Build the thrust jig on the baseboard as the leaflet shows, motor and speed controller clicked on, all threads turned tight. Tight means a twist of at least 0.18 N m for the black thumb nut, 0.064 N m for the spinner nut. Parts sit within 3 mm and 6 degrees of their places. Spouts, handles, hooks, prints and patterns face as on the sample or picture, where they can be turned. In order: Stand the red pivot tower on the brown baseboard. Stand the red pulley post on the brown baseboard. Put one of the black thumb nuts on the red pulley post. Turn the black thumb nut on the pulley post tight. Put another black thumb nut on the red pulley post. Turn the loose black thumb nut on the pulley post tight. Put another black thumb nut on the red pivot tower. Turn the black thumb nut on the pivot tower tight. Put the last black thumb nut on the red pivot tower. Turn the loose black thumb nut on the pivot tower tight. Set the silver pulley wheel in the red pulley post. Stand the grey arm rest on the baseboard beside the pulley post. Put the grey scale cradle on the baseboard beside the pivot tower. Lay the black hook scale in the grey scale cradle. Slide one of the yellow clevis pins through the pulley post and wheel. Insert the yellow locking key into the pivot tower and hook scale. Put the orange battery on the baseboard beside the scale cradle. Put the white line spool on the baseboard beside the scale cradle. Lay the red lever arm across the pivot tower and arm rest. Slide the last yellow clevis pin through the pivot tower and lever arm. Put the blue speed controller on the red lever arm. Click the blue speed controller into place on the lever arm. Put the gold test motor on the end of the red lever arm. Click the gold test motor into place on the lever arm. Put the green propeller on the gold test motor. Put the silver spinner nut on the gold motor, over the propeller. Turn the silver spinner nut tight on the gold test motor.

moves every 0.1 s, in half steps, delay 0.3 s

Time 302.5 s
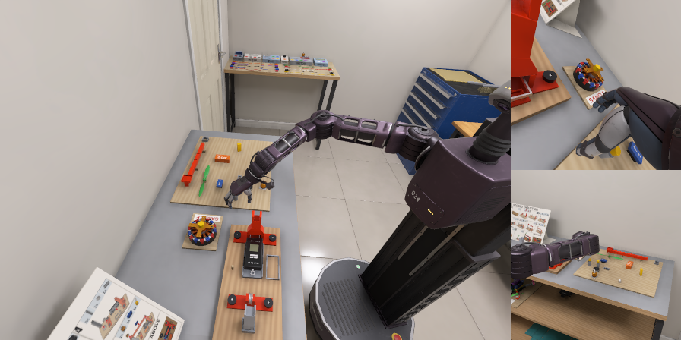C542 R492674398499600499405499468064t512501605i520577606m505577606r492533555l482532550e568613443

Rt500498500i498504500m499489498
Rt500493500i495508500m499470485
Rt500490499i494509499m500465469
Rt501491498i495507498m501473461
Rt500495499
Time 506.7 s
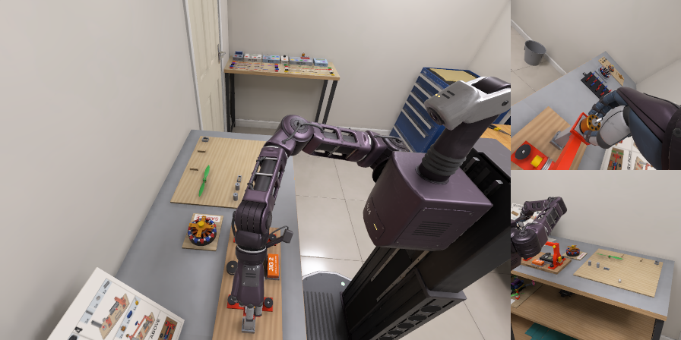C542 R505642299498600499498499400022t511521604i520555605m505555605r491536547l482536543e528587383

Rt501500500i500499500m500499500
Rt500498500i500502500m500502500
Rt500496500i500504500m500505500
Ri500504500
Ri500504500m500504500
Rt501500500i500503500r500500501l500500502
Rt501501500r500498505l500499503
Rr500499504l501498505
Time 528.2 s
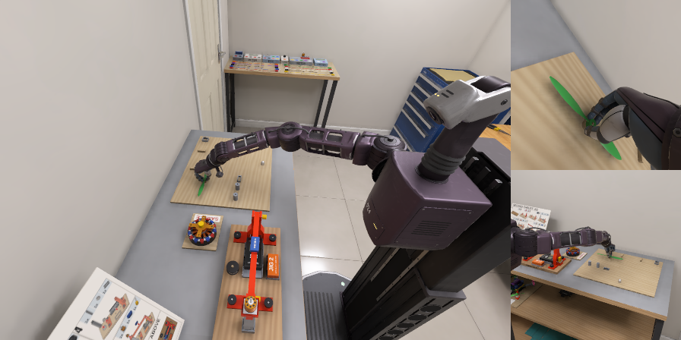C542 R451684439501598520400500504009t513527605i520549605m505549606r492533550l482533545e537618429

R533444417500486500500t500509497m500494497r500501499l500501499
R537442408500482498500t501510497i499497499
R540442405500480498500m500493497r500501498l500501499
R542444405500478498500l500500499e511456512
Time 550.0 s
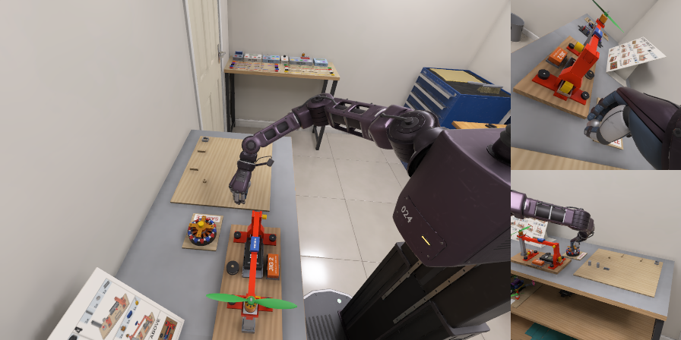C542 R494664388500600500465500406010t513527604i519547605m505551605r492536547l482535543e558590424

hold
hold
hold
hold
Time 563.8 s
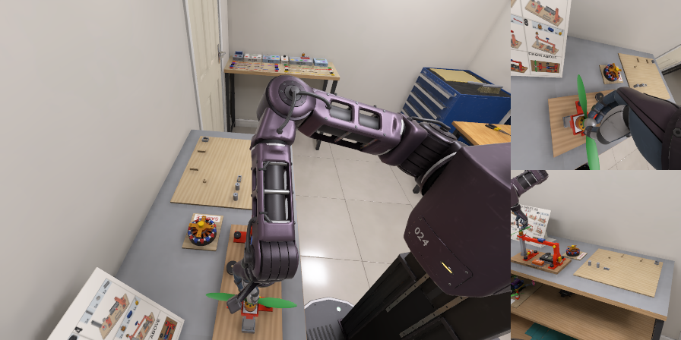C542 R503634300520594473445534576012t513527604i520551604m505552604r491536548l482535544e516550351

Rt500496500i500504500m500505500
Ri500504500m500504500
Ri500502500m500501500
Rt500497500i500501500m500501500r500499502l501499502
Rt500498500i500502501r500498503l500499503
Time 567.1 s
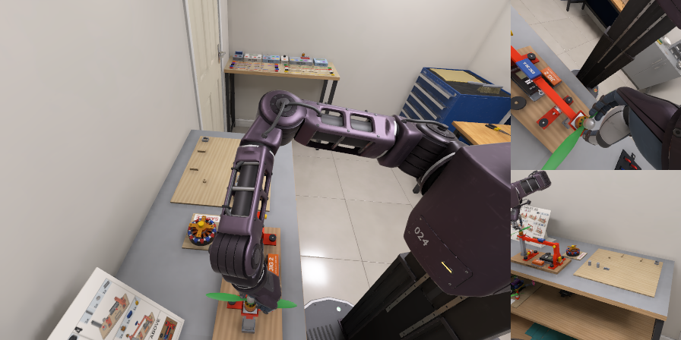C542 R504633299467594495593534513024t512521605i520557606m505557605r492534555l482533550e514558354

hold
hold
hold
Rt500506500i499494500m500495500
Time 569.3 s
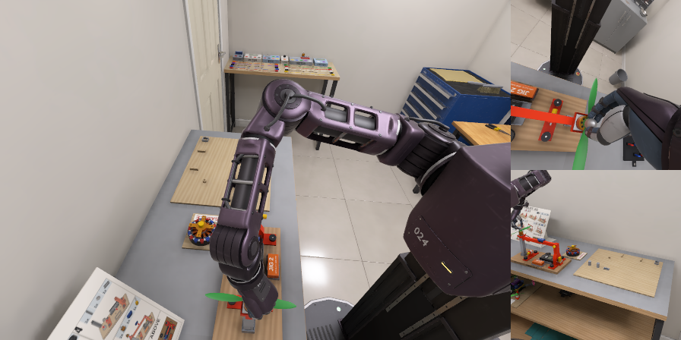C542 R504634299471594519578534448013t512527604i520551605m505553605r492535549l482534544e515553355

R499500496500584500500t502508498e503502522
R498500499500582500500e503502520
R498498499500584500500e502500518
R498500499500584500500e502504516
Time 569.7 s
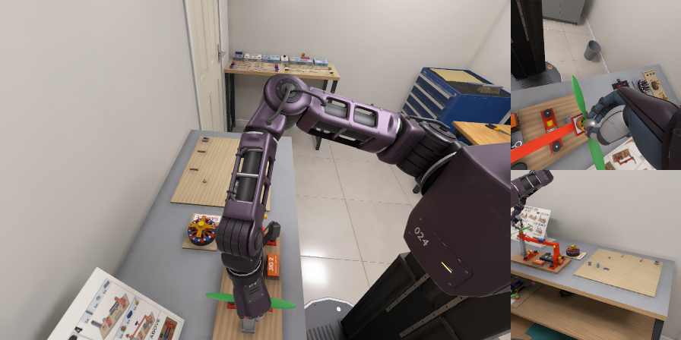C542 R504634299486594531538534414012t512527604i520550605m505553605r492536548l482535543e516553359

R500500498500584500500e502498508
R500500500500584500500e501498506
R498498500500584500500e500504508
R499500502500584500500
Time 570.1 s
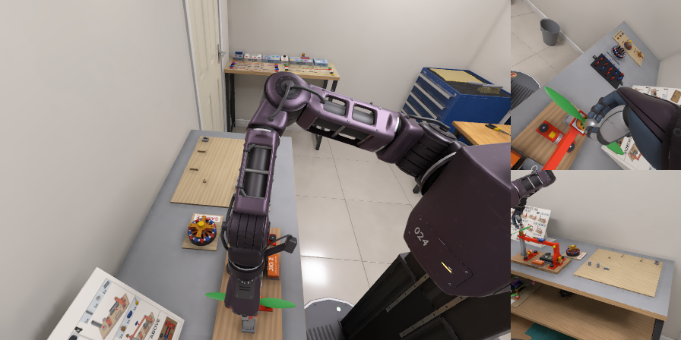C542 R503634299505594534486534407012t512527604i520550605m505553605r491536548l482535543e516553362

R499500502500584500500
R500500502500584500500
R502500501500584500500e499490482
R503500503500584500500t501505499i499498499
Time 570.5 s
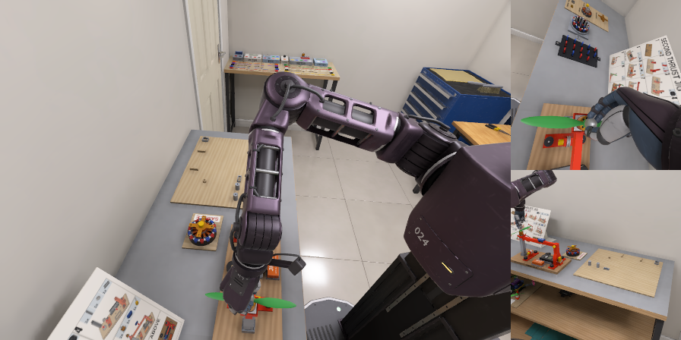C542 R503634299522594525438534429012t513527604i520550605m505553605r491536548l482535543e517553364

R501498504502586500500
R503498503502584500500i499497499r500500501l500499501
R503500503500584500500m500496498
R505500503500584500500e498492476
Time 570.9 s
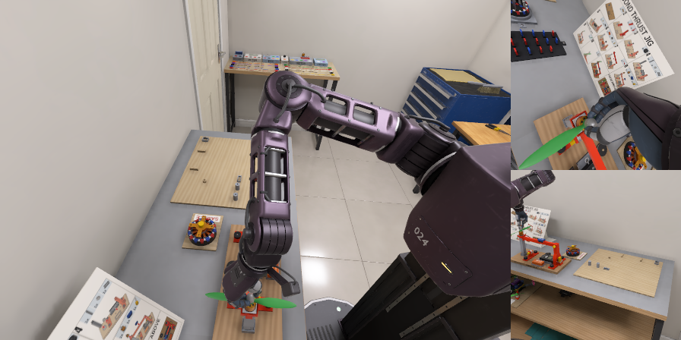C542 R503634299532594509410534473012t513527604i520551605m505553605r491536548l482535543e516552361

R505500503500584500500e500486467
R504498501500582500500m501498500
R504500501500580500500
R504500501500568500500e499498480
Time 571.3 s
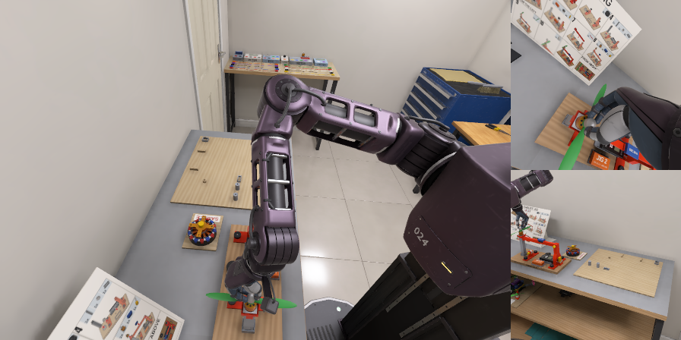C542 R503634299533594490410534526012t513526605i520551605m505551604r491536549l481534544e516552357

R504500499500550500500e504482474
R504500499500528500500
hold
hold
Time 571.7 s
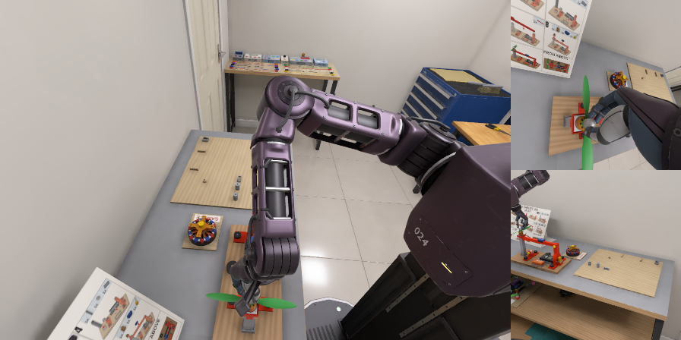C542 R503634300523594475436534569012t513526605i520550605m506551605r491536549l481534544e516551352

Ri499498499m500498499r500499501l501500501
hold
Rt501503499i500499500m500499500
Rt500499500i501500500m500500501r500501499l500500499
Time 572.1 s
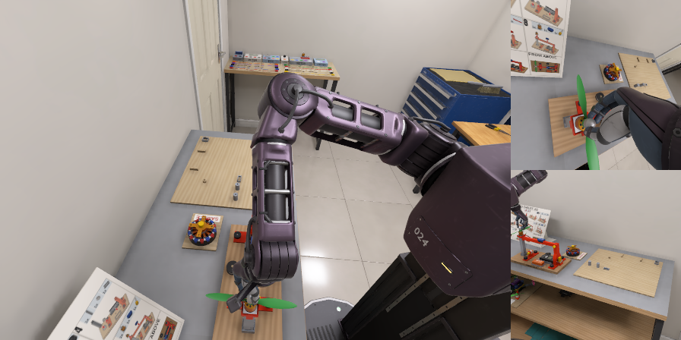C542 R503634300520594472445534576012t513526605i520550605m506551605r491536549l482534544e516549350

Rt500498500i500502500m500502500
Rt500496500i500504500m500505500
Rt500495500i500507500m500506500r500500501l500500501
Rt500497500i500505500r500500503l501498502
Rr500498505l501499505
hold
R501496498500488500500r500500502
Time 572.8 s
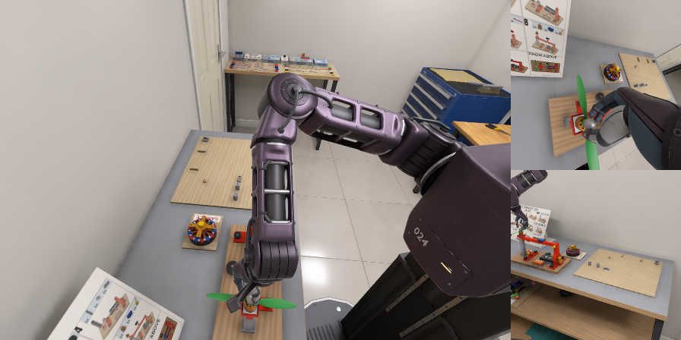C542 R503634300520594472445534576021t512522605i520555605m506556605r491536549l482534544e516549350

R501494496500468500500r500500502
R499494496500440500500l500500501e503490512
R499494494500414500500
R500494494500398502500
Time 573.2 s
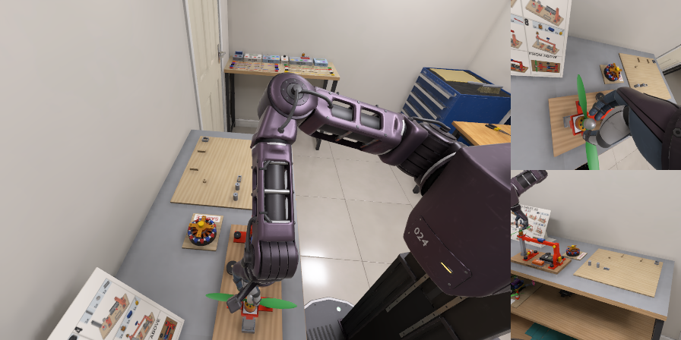C542 R503634300521594473443534575025t512521605i520558605m506558606r491534554l482533549e516549350

R502496493500390502500
R502498493500388500500e500518541
R502498493500390500500
R502498493500390500500
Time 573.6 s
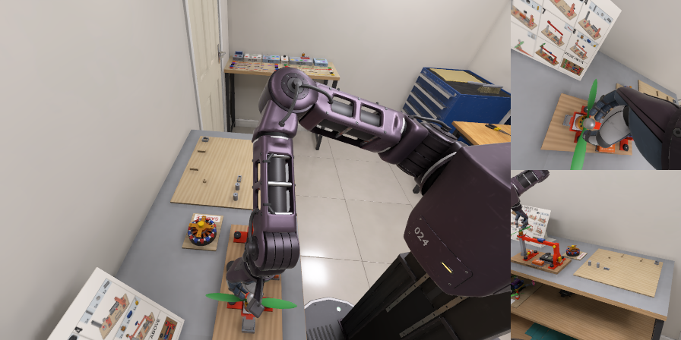C542 R503633299532594487413534536025t512521605i520558605m506558606r491534555l482533550e517548354

R504498493500388500500
R506500492500388500500e501510518
R507500494500388502500e500512515
R507500496500388502500e499516511
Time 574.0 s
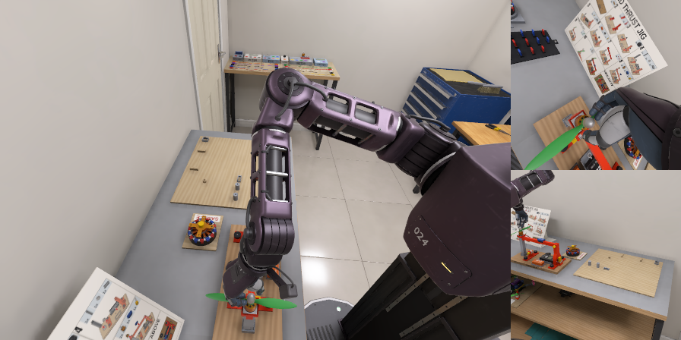C542 R503633299532594512412534467025t512521605i520558605m506558606r491534555l482533550e517551361

R507500496500390500500
R507498496500390500500
R508500500500388500500
R508500500500388500500e494530493
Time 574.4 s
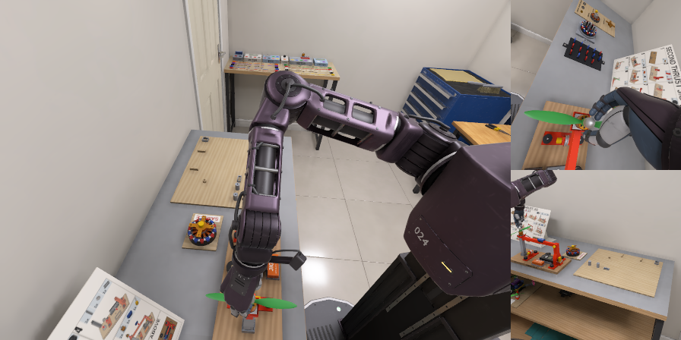C542 R503633299515594531458534416025t512521605i520558605m506558606r491534555l482533550e517553364

R508500500500386500500e492528485
R508498500500386502500e493524479
R507498502500388502500e494512477
R505500503500388502500
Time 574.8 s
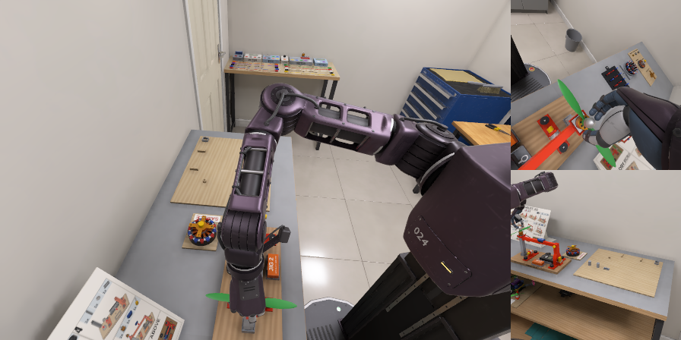C542 R504633299491594533526534410025t512521605i520558605m506558606r491534555l482533550e516560364

R505498503500386500500e496490468
R505502503500388500500e498472459
R503502503500390502500e502452452
R501504504500400502500e504458458
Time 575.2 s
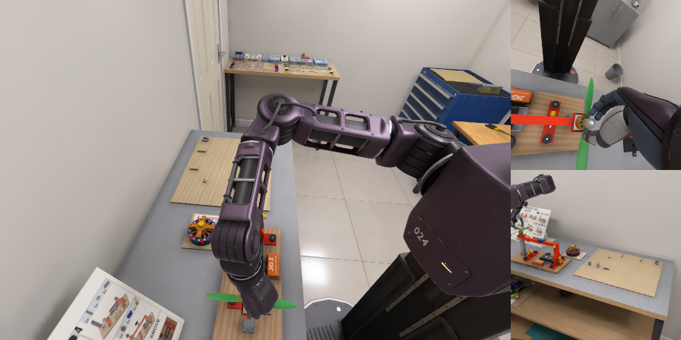C542 R504633299470594517581534453025t512521605i520558605m506558606r491534555l482533550e514563360

R501504504502418500500
R500504502502448500500
R502504500500476500500
hold
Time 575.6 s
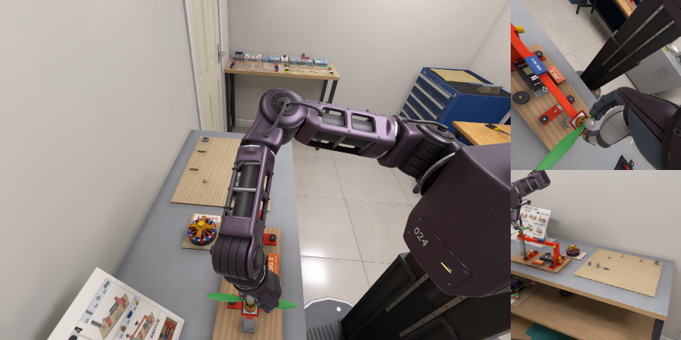C542 R504633299466594492591535520025t512521605i520558605m506558606r491534555l482533550e514556352

hold
hold
Rt500506500i500496500m500494500
R504500499502500500500
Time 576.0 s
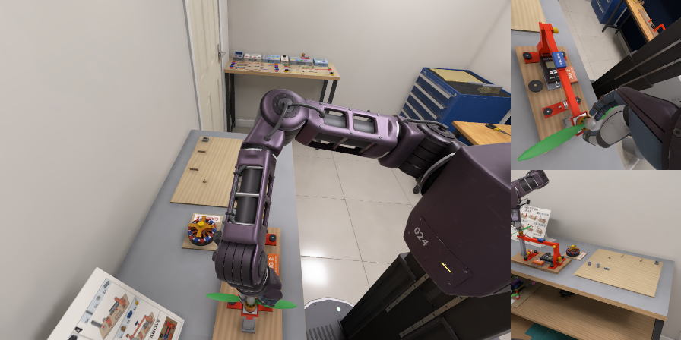C542 R504634299469594485584534541025t512521605i520558605m506558606r491534555l482533550e514557350

Ri500496500
Ri500499500
Rt501506498i499498499m499497498r500500499l500500499
R502498500500502500500t501510497i499497499m499496498r500500498l501500498
R502498500500516500500t501509497
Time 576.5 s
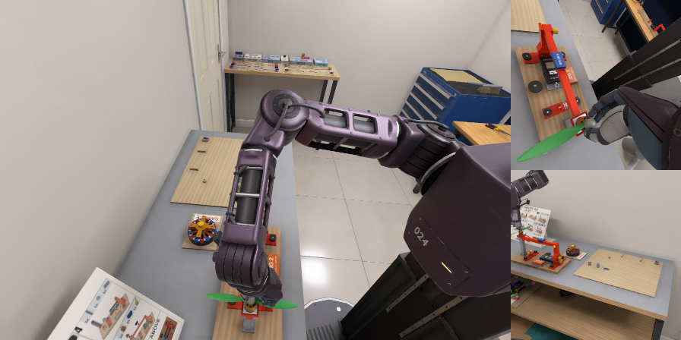C542 R504634299470594485585534541016t512525605i520554605m506553606r491534555l482533550e514557350

R503500497500532502500i500498500m500494498r500500498l501500498
R503500495500554502500r500500498l501500498e501494506
R505500495500572500500r500500498
R503498495500582500500r500500498l500500498
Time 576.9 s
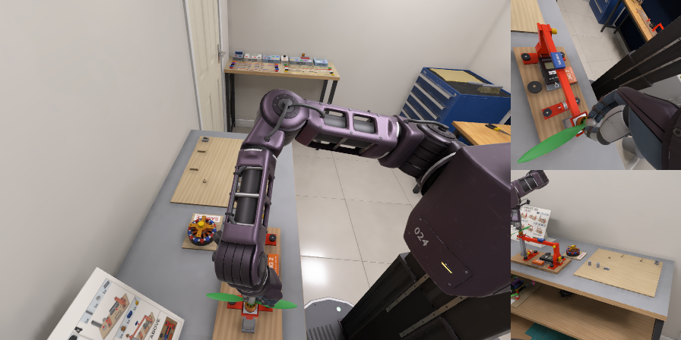C542 R504634299469594486586534538013t512527604i519552604m505553605r491534553l482533548e514557350

R502500493500584500500e504488516
R500500494500582502500r500500498l500500498
R500500494500584502500
R500498494500584500500t500507498r500501498l500501498
